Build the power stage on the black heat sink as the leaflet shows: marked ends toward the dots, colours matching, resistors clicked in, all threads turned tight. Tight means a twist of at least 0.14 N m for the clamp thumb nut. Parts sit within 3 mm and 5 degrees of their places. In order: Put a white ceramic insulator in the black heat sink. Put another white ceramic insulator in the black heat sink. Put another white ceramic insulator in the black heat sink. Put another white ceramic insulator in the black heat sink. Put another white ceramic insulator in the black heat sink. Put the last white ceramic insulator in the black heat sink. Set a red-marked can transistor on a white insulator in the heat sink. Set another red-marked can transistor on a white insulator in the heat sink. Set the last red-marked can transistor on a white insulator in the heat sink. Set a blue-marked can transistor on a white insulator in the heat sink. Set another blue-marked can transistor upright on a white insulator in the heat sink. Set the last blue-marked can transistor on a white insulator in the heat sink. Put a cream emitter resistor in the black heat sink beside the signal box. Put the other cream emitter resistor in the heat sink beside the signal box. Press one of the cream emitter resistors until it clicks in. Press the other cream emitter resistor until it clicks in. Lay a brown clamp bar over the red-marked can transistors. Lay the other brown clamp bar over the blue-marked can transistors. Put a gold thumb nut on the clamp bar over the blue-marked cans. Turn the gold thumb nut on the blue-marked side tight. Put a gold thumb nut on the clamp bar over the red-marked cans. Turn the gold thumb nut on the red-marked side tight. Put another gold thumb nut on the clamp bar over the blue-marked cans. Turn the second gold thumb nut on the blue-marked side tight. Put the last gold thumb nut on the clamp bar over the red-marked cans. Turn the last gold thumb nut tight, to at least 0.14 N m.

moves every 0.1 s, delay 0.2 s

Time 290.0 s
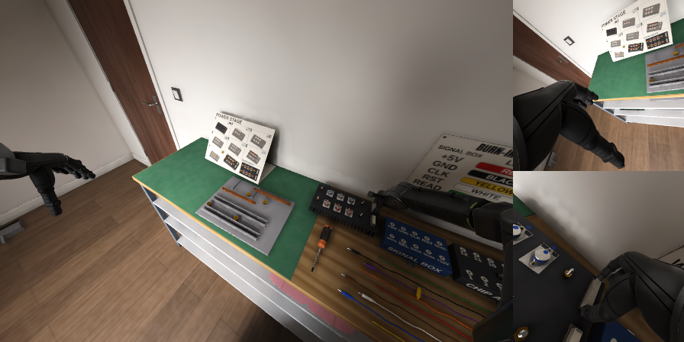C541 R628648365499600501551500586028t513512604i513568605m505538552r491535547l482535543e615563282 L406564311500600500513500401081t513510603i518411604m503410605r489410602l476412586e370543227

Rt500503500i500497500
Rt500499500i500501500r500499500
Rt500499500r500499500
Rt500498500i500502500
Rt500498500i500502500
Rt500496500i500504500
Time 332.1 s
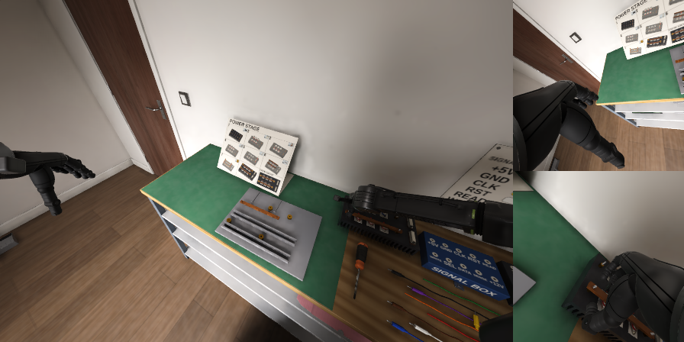C541 R585639355501600500549500587021t514516591i514563591m505536563r492534556l482533550e614558284 L406563311500600500513500401081t513510603i518411604m503410605r489410602l476412586e370543227

R430499513500499501500
R430499513t500501500
R431499513t501504500e453506537
R431499512t500504499i500496499m500500499r500500499e447506536
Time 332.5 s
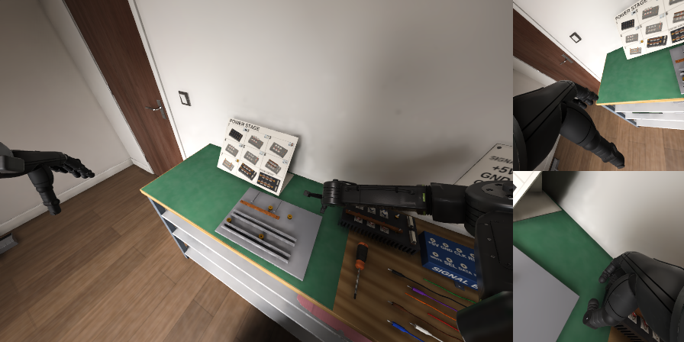C541 R562638360500600500549500587017t513518591i514557591m505536563r492534556l482533550e602560298 L406563311500600500513500401081t513510603i518411604m503410605r489410602l476412586e371543227

R431499512t501501500i499500500r500501500e444504533
R431499512t500503499i500497499r500500499e440501530
R431499513t501500500i500502500r500500501e434493528
R431499513m500500501e431492523
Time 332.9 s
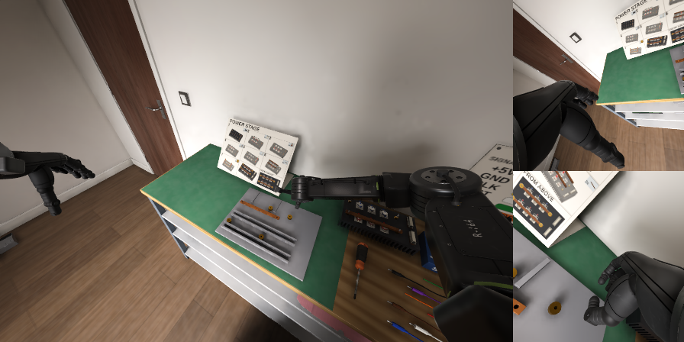C541 R538639364500600499548500588012t514521590i514556591m505536562r492534555l482533550e584562309 L406563311500600500513500401081t513510603i518411604m503410605r489410602l476412586e371543226

R432503513e432501516
R436509512t500499500e434512509
R449525509
R465538506
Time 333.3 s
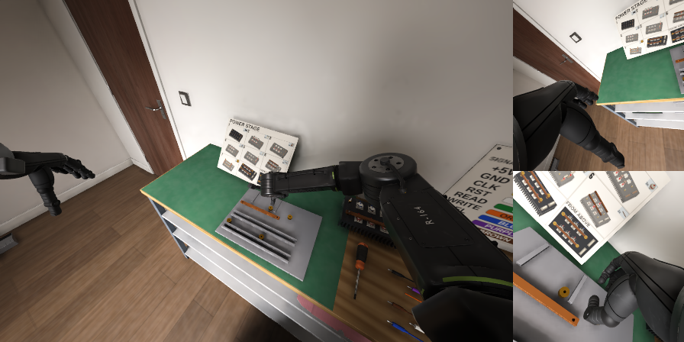C541 R515640369500600499548501588013t515522590i514557591m505536563r492534556l482533550e561562316 L406563311500600500513500401081t513510603i518411604m503410605r489410602l476412586e371543226

R482540502
R494533500
R500522499
R502514499
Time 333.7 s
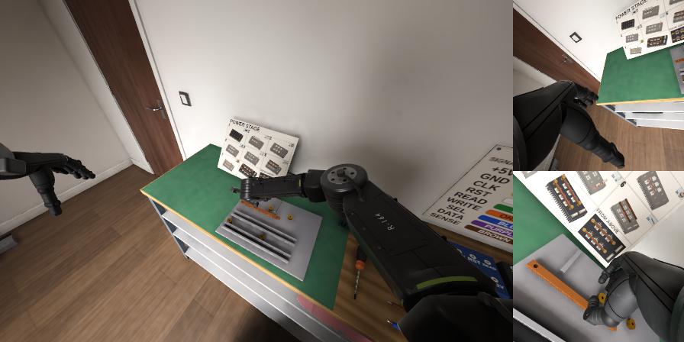C541 R503651371500600499548501588013t515521590i514557591m505536563r492534556l482533550e549572315 L406564311500600500513500401081t513510603i518411604m503410605r489410602l476412586e371543226

hold
R502503499
hold
hold
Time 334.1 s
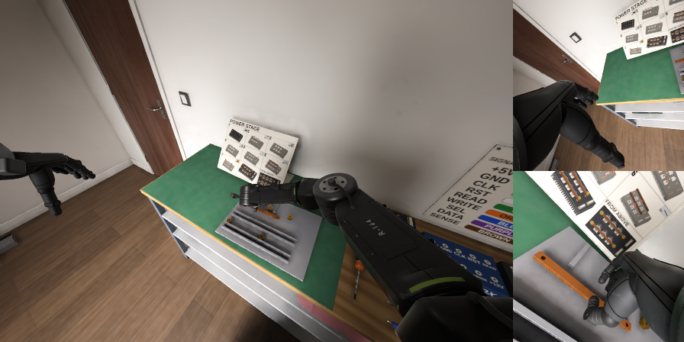C541 R503656371500600500548500588013t515521590i514557591m505536563r492534556l482533550e547574314 L406564311500600500513500401081t513510603i518411604m503410605r489410602l476412586e371543226

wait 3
R502499499
hold
hold
R502499499
hold
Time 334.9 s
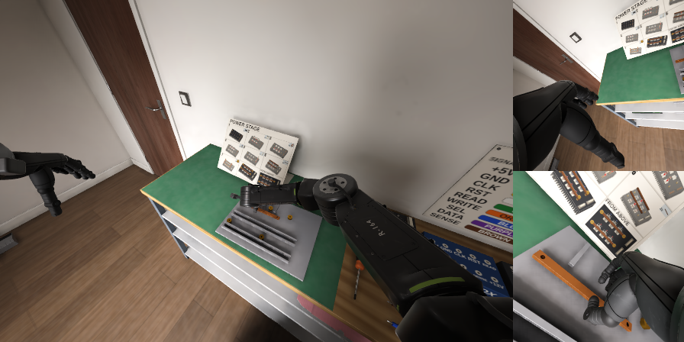C541 R503656371500600500548500588013t515521590i514557591m505536563r492534556l482533550e548575314 L406564311500600500513500401081t513510603i518411604m503410605r489410602l476412586e371543226

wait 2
R503506500
R504512500
R504516499
R503517499
R502514499
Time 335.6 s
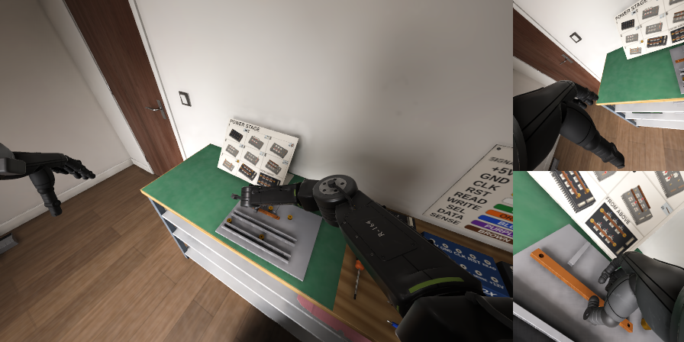C541 R504659371500600500548500588013t515521590i514557591m505536563r492534556l482533550e547577313 L406564311500600500513500401081t513510603i518411604m503410605r489410602l476412586e371543226

R501510499
hold
R501502499
hold
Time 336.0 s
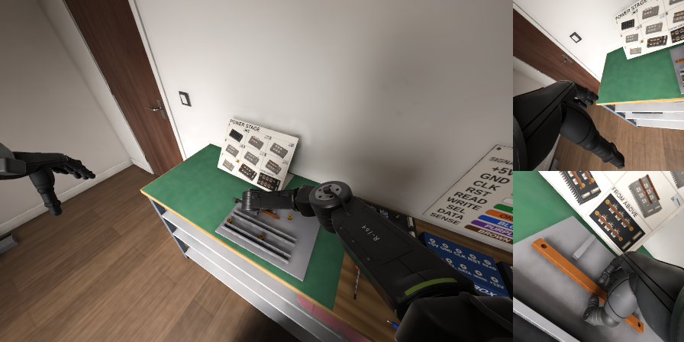C541 R504663372500600500548500588013t515521590i515557591m505536563r492534556l482533550e545580312 L406564311500600500513500401081t513510603i518411604m503410605r489410602l476412586e371543226

Ri500500501
Ri499500501
hold
Rt500505500i500496501
hold
Ri500496501
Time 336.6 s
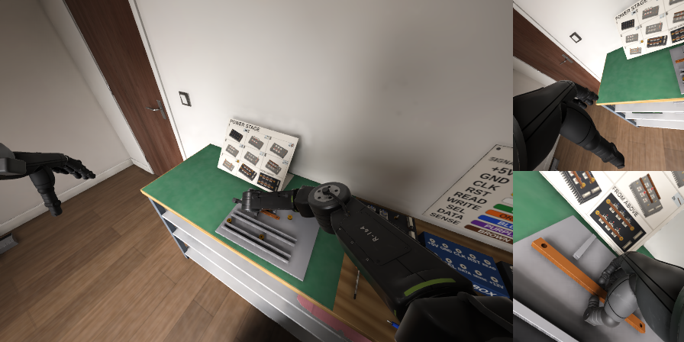C541 R504663372500600500548500588012t515522590i514556591m505536563r492534556l482533550e545580312 L406564311500600500513500401081t513510603i518411604m503410605r489410602l476412586e371543227

R501502498i500496501
Ri501496501
Rt500502501i501496501
Rt500502501i500496501
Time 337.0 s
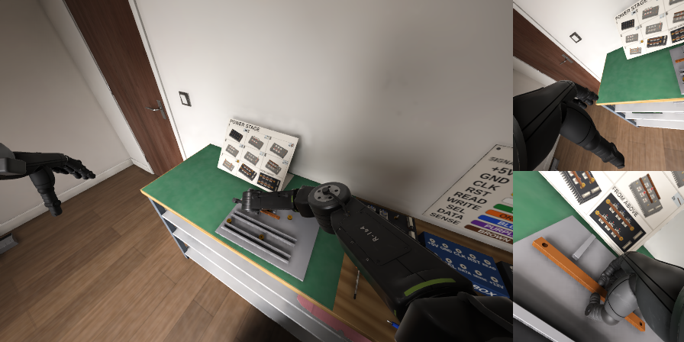C541 R504663372500600500548500588005t515526590i515551591m505536563r492534556l482533550e545580312 L406564311500600500513500401081t513510603i518411604m503410605r489410602l476412586e371543227

Rt500500499i500499500r500500499
Rt500505497i500496497m500500498r500500498l501501498
R501502499t501509495i501492495m500500497r500500497
Rt501511495i501491495
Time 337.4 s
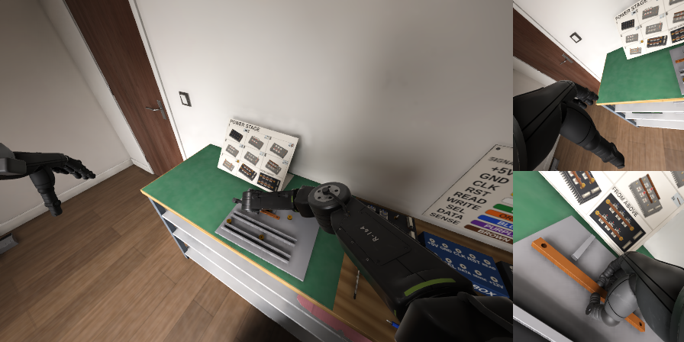C540 R504664372500600500548500588004t515526590i515549590m505536562r492534555l482533550e545580312 L406564311500600500513500401081t513510603i518411604m503410605r489410602l476412586e371543227

Ri502490496m500500497r500500498l500500498
Rm500500497r500500498l500500498
Rt501511495r500500498
Rm500500497r500500498l500500498
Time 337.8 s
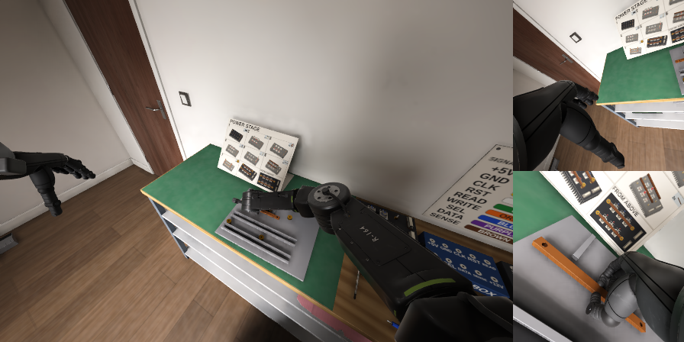C540 R504664372500600500548500588003t515527590i516549591m505537558r492534552l482533547e545580312 L406564311500600500513500401081t513510603i518411604m503410605r489410602l476412586e371543227

hold
Rm500500497r500500498l500501498
hold
Rm500501498r500500498l500501498
hold
R501497499
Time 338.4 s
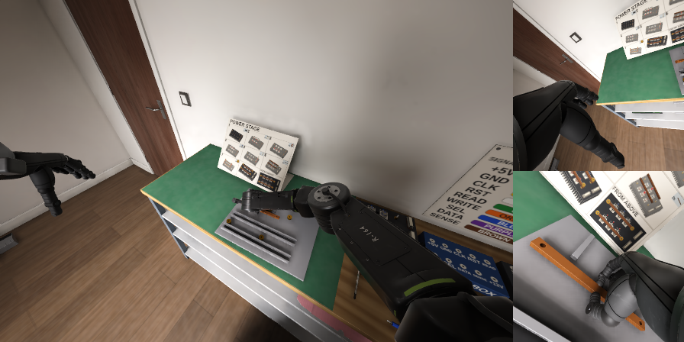C541 R504664372500600500548500588003t515527590i517548591m505537554r492534549l482535544e545580312 L406564311500600500513500401081t513510603i518411604m503410605r489410602l476412586e371543227

R501491498m500501499r500501499
R501481499
R502471499
R502459499
R505450498e519469509
